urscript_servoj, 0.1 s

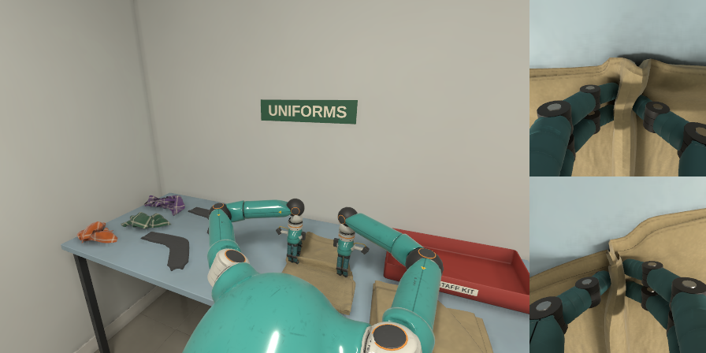R joints 125 29 -72 76 92 -94 -118, 537 65 21, 1 1 -100, -98 -21 -1, 8, tips 0 -14 147, 12 12 147, -12 11 147. L joints 103 83 -59 113 -83 94 68, 488 259 21, 0 -1 -100, 98 21 0, 10, tips 0 21 146, 12 -6 147, -12 -6 148. Torso joints 304. Base. Camera -383 -325 735, 72 61 -32, 64 -77 -3
servoj([2.1767, 0.5056, -1.2644, 1.3178, 1.6116, -1.6392, -2.0581]) # right
rq_move(238) # right
set_thumb([0.000, -0.014, 0.147]) # right
set_index([0.012, 0.012, 0.147]) # right
set_middle([-0.012, 0.011, 0.147]) # right
servoj([1.7981, 1.4412, -1.0267, 1.9741, -1.4457, 1.6369, 1.1873]) # left
rq_move(234) # left
set_thumb([0.000, 0.021, 0.146]) # left
set_index([0.012, -0.006, 0.147]) # left
set_middle([-0.012, -0.006, 0.148]) # left
set_torso([0.304])
set_base([0.000, 0.000, 0.0000])

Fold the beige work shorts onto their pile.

servoj([2.1711, 0.5033, -1.2688, 1.3140, 1.6083, -1.6354, -2.0610]) # right
rq_move(254) # right
set_thumb([0.000, 0.004, 0.138]) # right
set_index([0.012, -0.001, 0.141]) # right
set_middle([-0.012, -0.003, 0.141]) # right
servoj([1.7924, 1.4391, -1.0315, 1.9701, -1.4522, 1.6322, 1.1847]) # left
rq_move(255) # left
set_thumb([0.000, 0.014, 0.144]) # left
set_index([0.012, 0.000, 0.144]) # left
set_middle([-0.012, 0.001, 0.145]) # left
